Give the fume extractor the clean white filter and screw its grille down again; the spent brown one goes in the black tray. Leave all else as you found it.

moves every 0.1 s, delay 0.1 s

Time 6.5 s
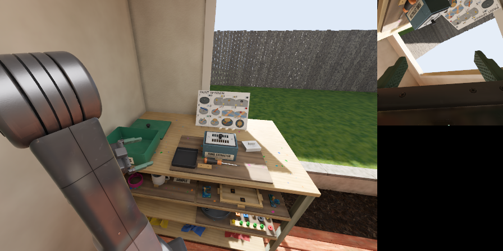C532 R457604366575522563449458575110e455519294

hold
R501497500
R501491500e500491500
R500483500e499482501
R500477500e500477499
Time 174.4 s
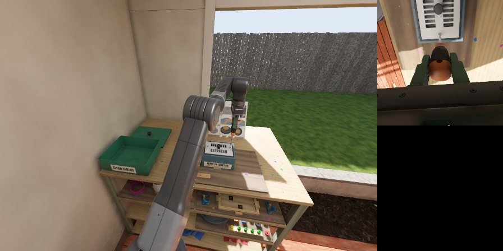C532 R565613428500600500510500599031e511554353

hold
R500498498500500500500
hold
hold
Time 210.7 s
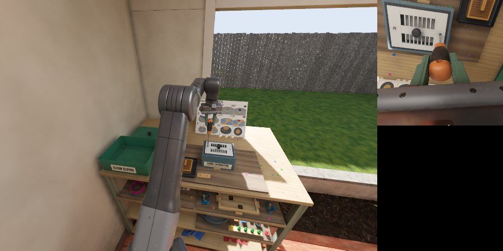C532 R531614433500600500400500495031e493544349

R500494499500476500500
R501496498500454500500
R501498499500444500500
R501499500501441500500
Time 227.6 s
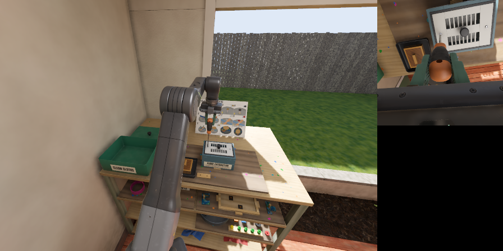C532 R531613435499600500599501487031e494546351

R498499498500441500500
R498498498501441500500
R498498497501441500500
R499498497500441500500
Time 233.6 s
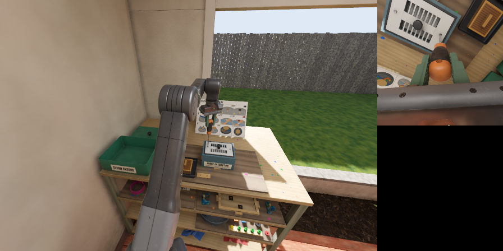C532 R532614433500600500406500467031e493544349

R499502499500525500500
hold
hold
hold
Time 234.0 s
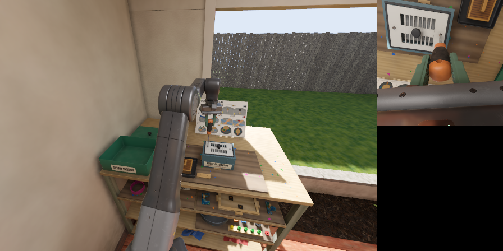C532 R531614433500600500400500493031e493544349

R499502499500499500500
R499501499500496500500
R500498499500496500500
R500495499500494500500
R500494499500476500500
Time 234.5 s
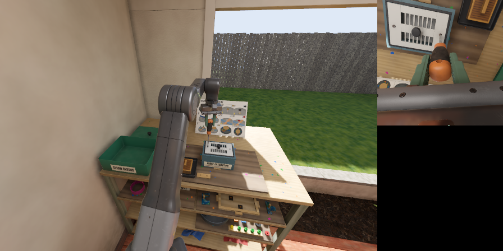C532 R531614433501600500401501490031e493544349

R500496498501455500500
R501498499500445500500
R501498499500443500500
R500499500500443500500
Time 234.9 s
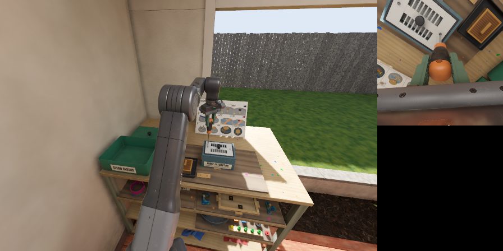C532 R532613433500600500415500447031e493544349

R500499500500443500500
R500499500500443500500
R500499500500446500500
R500498500500466500500
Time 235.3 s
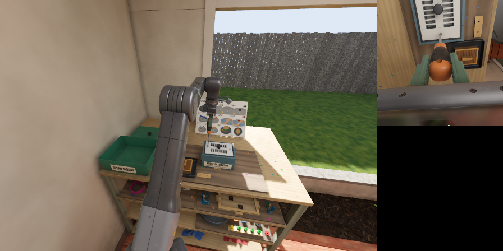C532 R532613434500600500494500400031e494545350

R499499499500487500500
hold
hold
R500502498
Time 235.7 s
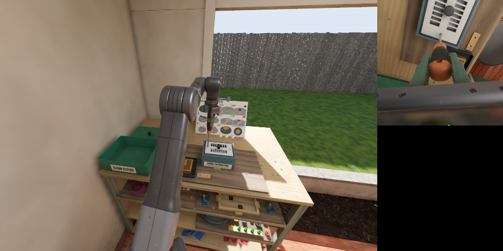C532 R532613434500600500524500403031e494545350

R500505498500504500500
R499504498500525500500
R499502498500547500500
R499502497500558500500
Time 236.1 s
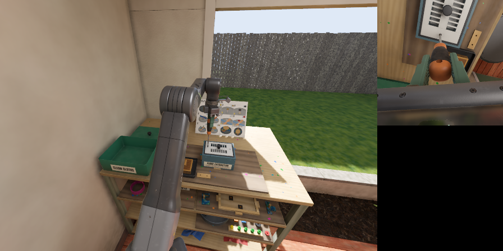C532 R532614434500600500510500400031e494545350

R499502497501559500500
R500499499500478500500
hold
R500499500
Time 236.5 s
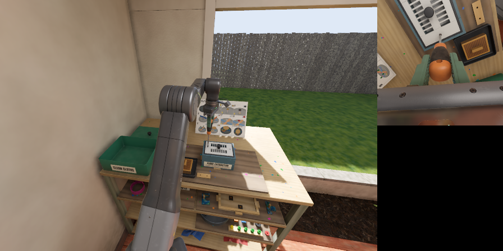C532 R532614434500600500462500408031e494545350

hold
hold
R499499498500505500505
R499497498500511500500
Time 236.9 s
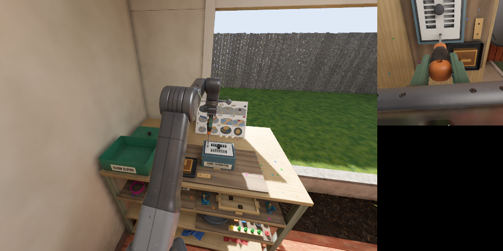C532 R532614434500600500488500401031e494545350

R499492498
R501485497500500499500
R505478492499487496500
R510476486498474493500
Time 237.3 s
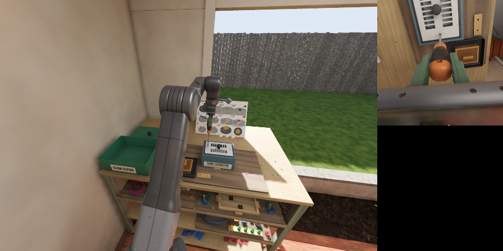C532 R532611434501600500479500402032e494545349

R513483480496463491500
R516493477494457489500
R518499475491455489500
R518501475489455490500
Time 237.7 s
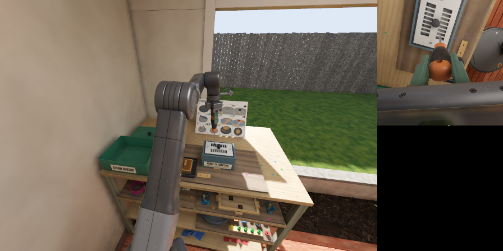C532 R538605427514599498528494404032e492539344

R519503475486455490500
R518504475485456490500
R518505474483457491500
R518506474481458491500
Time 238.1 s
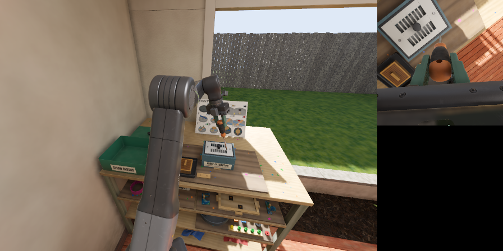C532 R545606418529595494574474438032e490534337

R517510475479458491500
R515515477477459492500
R508527482475460492500
R501541488474461492500
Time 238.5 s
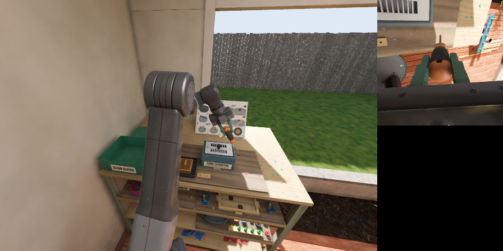C532 R554611407548587491588453511032e490531332

R497550491472463493500
R496553492471465493500
R495552493471468494500
R494548494473471495500
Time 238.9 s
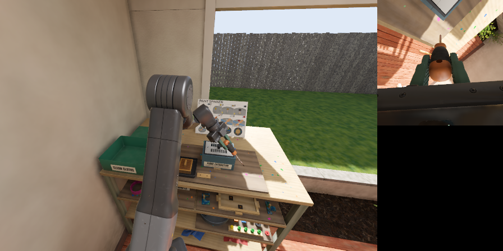C532 R554632402563577488559463572032e489536339

R494540496476476496500
R494533498480481496500
R494524499485487497500
R495517499490491499500
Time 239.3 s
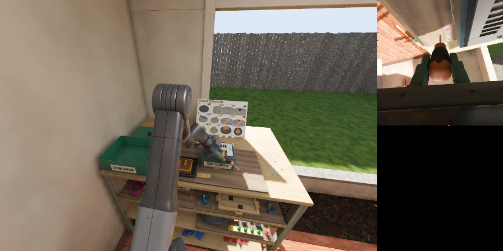C532 R551650401573567487525492596032e489544350

R495511497497495503500
R494508496504498507500
R491510495509500512500
R488514495512500517500
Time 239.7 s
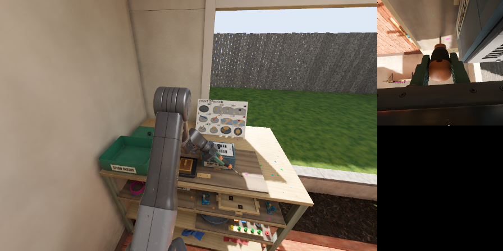C532 R549656401572568489516499599032e489546352

R487516495513498519500
R488516496513497519500
R489517498511498519500
R489518501508497520500
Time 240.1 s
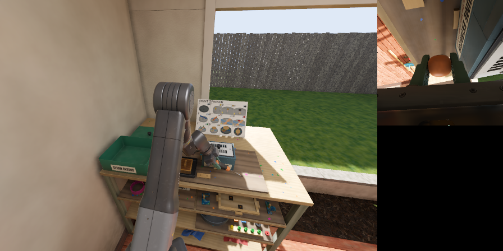C532 R544662400553584504515485598032e491541346

R490519502506497520500
R492520504504497519500
R493521505503496519500
R492522505503496519500
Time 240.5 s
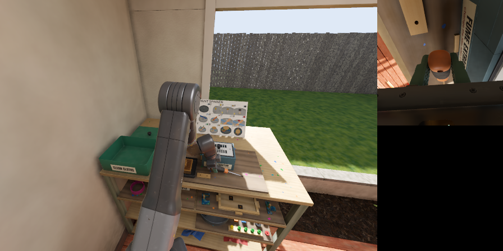C532 R540671401528595515516480597032e495541346

R493519505503497516500
R495516503502498512500
R497509501502499507500
R499503500501499503500
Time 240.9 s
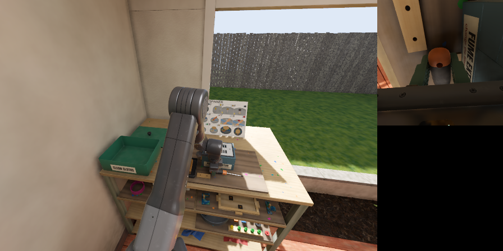C532 R538679403506598519516480597032e501546349

hold
hold
R499500499500500501510
hold
hold
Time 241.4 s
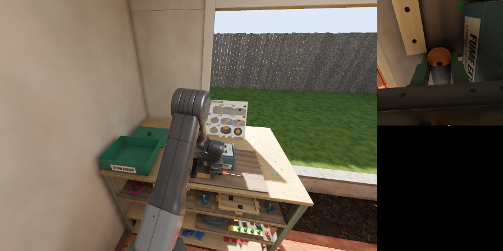C532 R538680404504598520516480597032e502547349

hold
hold
hold
hold
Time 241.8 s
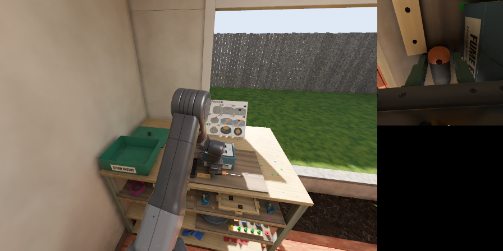C532 R538680403503598520516480597042e502547349

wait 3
R500498498
R499491497
R499483496
R498474494
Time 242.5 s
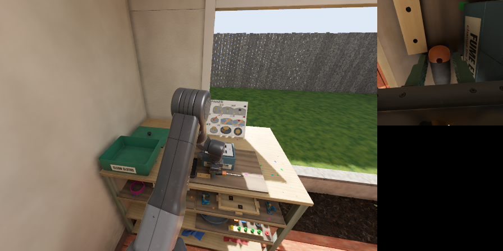C532 R538679403503598520516480597042e502546348

R498469492
R498464492501500499500
R498462493502500498500
R497456493503500496500
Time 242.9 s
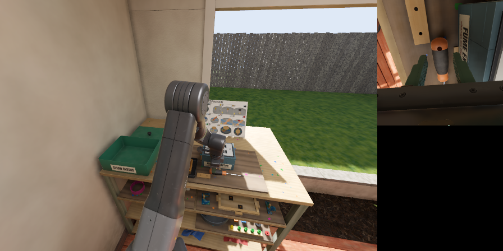C532 R537666401504598521516479596042e499538340

R496452494504500494500
R496456495504501494500
R497465496504501495500
R498476497503500497500
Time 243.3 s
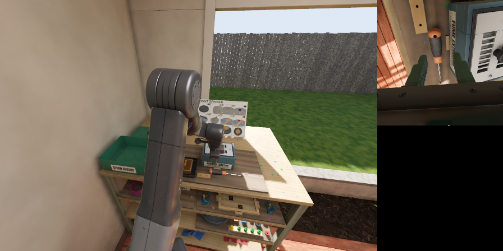C532 R536648399511596526515473595042e492529326

R499484498502500498500
R499492499
hold
hold
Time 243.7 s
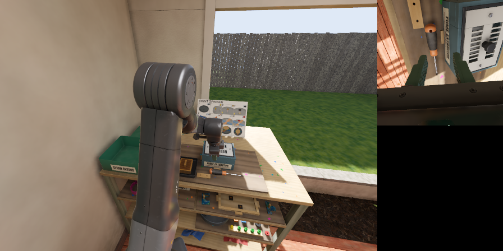C532 R536640398514595529514469594042e490525321

R499499499
hold
hold
hold
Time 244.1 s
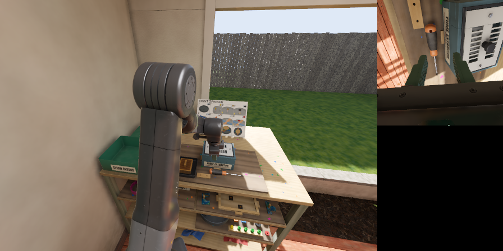C532 R535640398514595529514469594042e490525320

hold
hold
hold
hold
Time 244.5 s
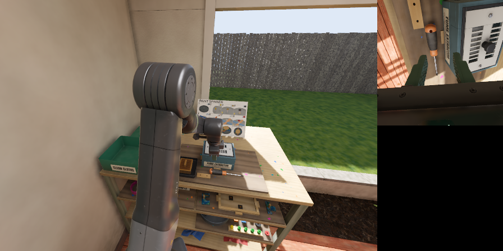C532 R535640398514595529514469594042e490525320

done
